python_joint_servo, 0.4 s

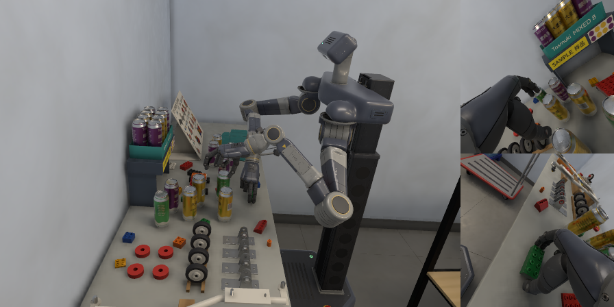R joints 15 72 -102 99 66 -45 7, 345 112 837, 0 0 -100, 12 99 0, 76, tips 15 2 124, 24 92 125, 6 92 125, -10 40 66, -21 40 60. L joints 75 60 -69 125 39 -74 35, 493 271 1031, 37 -1 -93, -93 0 -37, 73, tips 15 -3 124, 24 -91 125, 6 -91 125, -10 -40 66, -21 -39 59. Torso joints 552. Base. Camera 485 1296 1568, -3 -91 -42, -100 0 6
right.servo_j([0.254, 1.260, -1.786, 1.728, 1.154, -0.777, 0.121])
right.gripper.move(0.076)
right.move_thumb(0.015, 0.002, 0.124)
right.move_index(0.024, 0.092, 0.125)
right.move_middle(0.006, 0.092, 0.125)
right.move_ring(-0.010, 0.040, 0.066)
right.move_little(-0.021, 0.040, 0.060)
left.servo_j([1.301, 1.043, -1.209, 2.185, 0.678, -1.297, 0.605])
left.gripper.move(0.073)
left.move_thumb(0.015, -0.003, 0.124)
left.move_index(0.024, -0.091, 0.125)
left.move_middle(0.006, -0.091, 0.125)
left.move_ring(-0.010, -0.040, 0.066)
left.move_little(-0.021, -0.039, 0.059)
torso.move(0.552)
base.move(0.000, 0.000, 0.000)

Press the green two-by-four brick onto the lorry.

right.servo_j([0.255, 1.259, -1.786, 1.729, 1.153, -0.777, 0.121])
right.gripper.move(0.063)
right.move_thumb(0.015, 0.009, 0.124)
right.move_index(0.024, 0.087, 0.125)
right.move_middle(0.006, 0.087, 0.125)
left.move_thumb(0.015, -0.002, 0.124)
left.move_middle(0.007, -0.090, 0.125)
